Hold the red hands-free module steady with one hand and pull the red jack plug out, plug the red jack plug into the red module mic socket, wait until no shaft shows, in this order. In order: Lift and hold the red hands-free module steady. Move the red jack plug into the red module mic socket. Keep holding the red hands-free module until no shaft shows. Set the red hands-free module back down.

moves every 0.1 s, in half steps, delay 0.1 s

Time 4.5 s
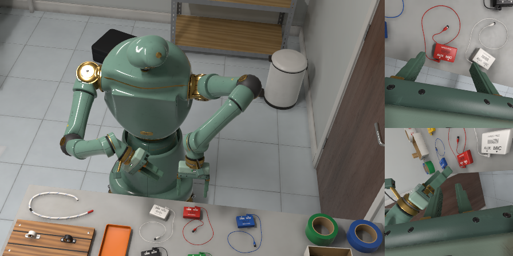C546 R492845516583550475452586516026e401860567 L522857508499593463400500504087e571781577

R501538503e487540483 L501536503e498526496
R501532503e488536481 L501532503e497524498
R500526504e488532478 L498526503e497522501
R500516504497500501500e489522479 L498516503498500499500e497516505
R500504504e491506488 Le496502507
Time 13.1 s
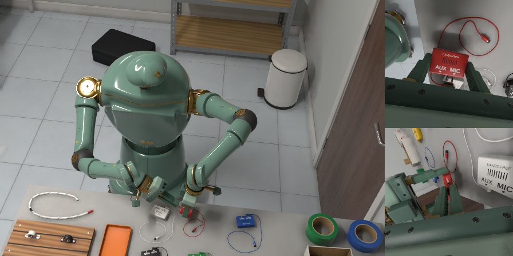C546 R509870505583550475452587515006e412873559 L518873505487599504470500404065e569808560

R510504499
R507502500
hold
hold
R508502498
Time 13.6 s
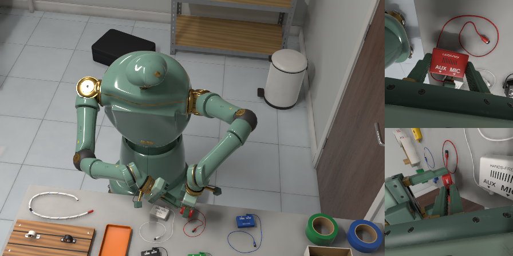C546 R511871504583550475452587515006e414873559 L519873505487599504471500404065e569808560

R514506497
R517508496
R517508496
R515508498
R515508498
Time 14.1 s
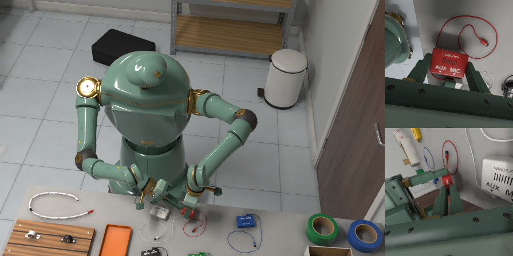C546 R513872503583550475452587515006e416873559 L520874505488599504472500404065e570808560

hold
R510504499
R504500500
R499498502
R495496504
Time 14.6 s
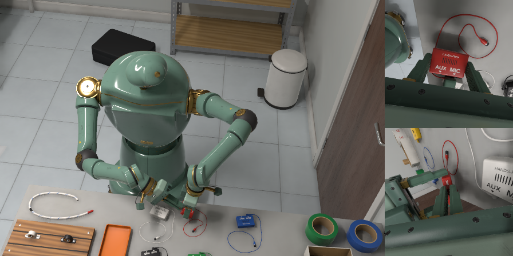C546 R513872503583550475452587515006e416873559 L519873505488599504471500404065e570808560

R495496504
R496496502
R496496502
hold
hold
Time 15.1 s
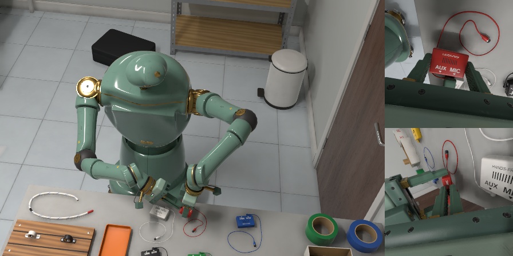C546 R512871504583550474452587515006e415873559 L518873505487599504470500405065e569808560

hold
R504500500
R511504497
R514506497
R515508498
R515508498
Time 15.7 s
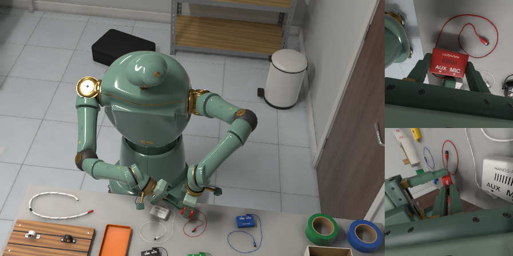C546 R513872503583550475452587515006e416873559 L519873505488599504471500404065e570808560

R515508498
hold
R513506498
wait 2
R503500502
R495496504
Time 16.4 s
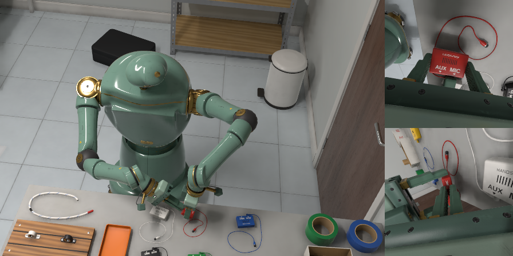C546 R514873503583550475452587515006e416873559 L520874505488599504472500404065e569808560

R491494504
R492494505 L495496504
R493494503
R496494502 L502498501
R491494504 L496498502
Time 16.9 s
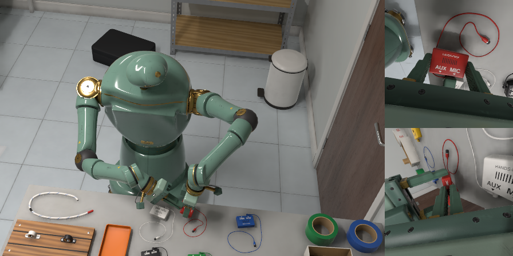C546 R513872504583550475452587514006e415873559 L519873505486599504471500404065e570808560

L499500502
R499496502 L504500500
hold
R499498502
hold
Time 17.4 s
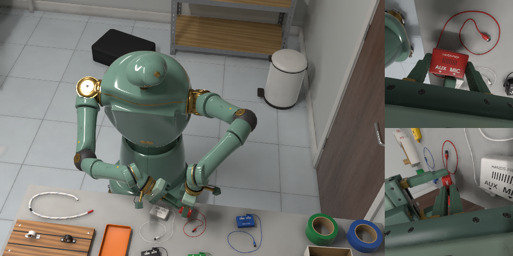C546 R512871504583550474452587515006e415873559 L518873505486599504470500405065e569808560

hold
hold
R496498502500500500516
hold
R499498502 L501498503
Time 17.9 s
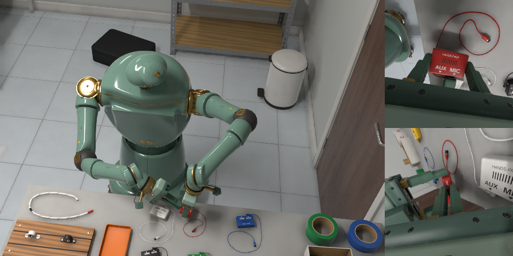C546 R511872504583550474452587515021e414873560 L518873505486599504470500405065e569808560

hold
R498498503500502500504 L499498502
R484490507500500500500
R469480512500500500510
R456460515500500500500 L502498501497510498500
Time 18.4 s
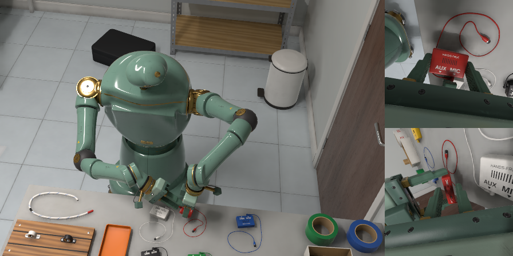C546 R510870504583550475452587515037e411873559 L518873505487599504470500405065e569808560

R449446518500500500510 L504498500492522495500
R445440520 L504496500488532493500
R445438520500498500505 L504498500486538492500
R453448515 L507500500485544490500
R467460512 L507500500482548487500
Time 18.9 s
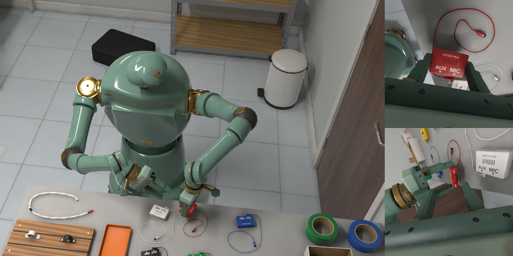C546 R497857508583549474453587515051e401868558 L519873505492600499450495414065e569806561

R481476507 L507500500482550487500
R492490505 L506500501481552488500e514498511
L509504501481552488500
L507504500481552488500
L506504501481550488500
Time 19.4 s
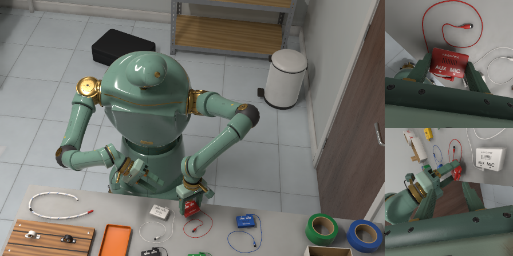C546 R492852510583549475453587515051e398866558 L522874505500598481412491453065e573804565

L506506501481548488500
L506508501483546489500
L506510501485542490500
L504510500486536492500e521514508
L503510502490528494500
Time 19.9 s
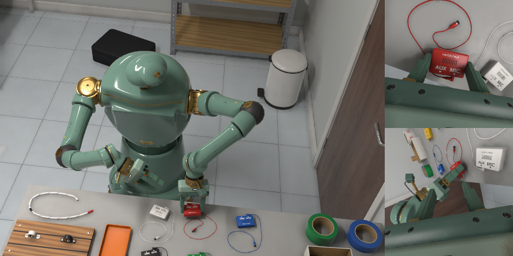C546 R492852510583549475453587514051e398866558 L523877505500594467400497492065e577805568

L501514503493518496500
L501516503
L501510503
L500502500
hold
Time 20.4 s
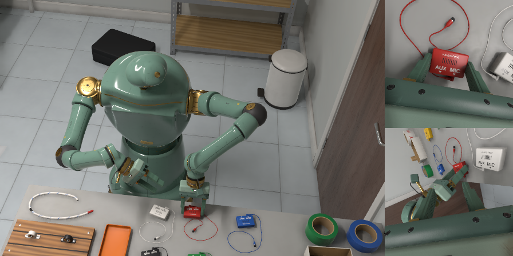C546 R492852510583549475453587514051e398866558 L524880505498593462400501507065e579807568

hold
L502500501500500500518
hold
L499498502
hold
L499496502500500500504
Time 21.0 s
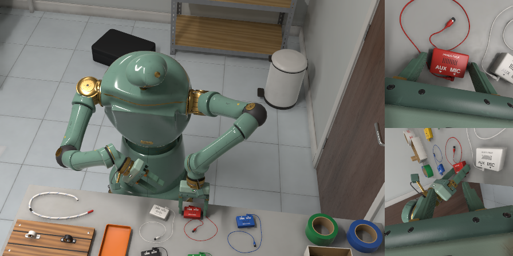C546 R492852510583549475453587514051e398866558 L524880505498593462400501507083e579807568

L501480506
L502458513
L500430519
L502406520
L502402520
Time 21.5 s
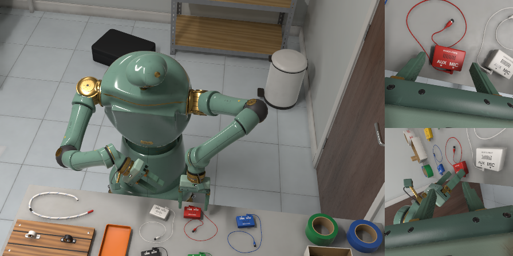C546 R492852510583549475453587514051e398866558 L524872507498593462400501507087e580804572

L500412519
L500444512
hold
hold
hold
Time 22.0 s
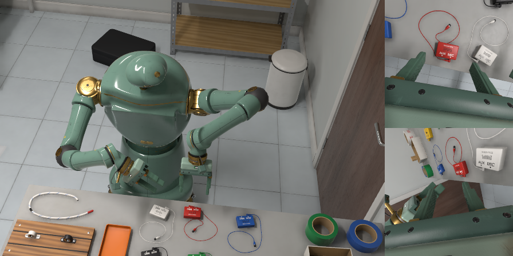C546 R492852510583549475453587514051e398866558 L524854511498593463400500507087e580797578

L501498503
hold
hold
hold
hold
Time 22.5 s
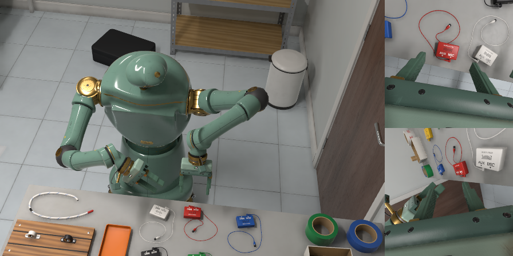C546 R492852510583549475453587514051e398866558 L524854511498593463400500507087e580797578

hold
hold
hold
hold
hold
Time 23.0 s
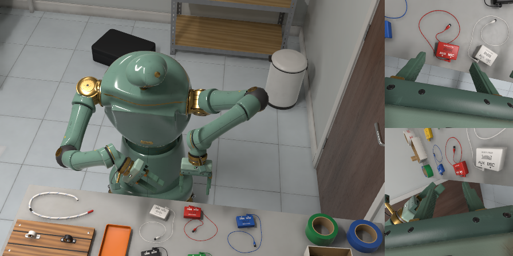C546 R492852510583549475453587514051e398866558 L524854511498593463400500507087e580797578

done
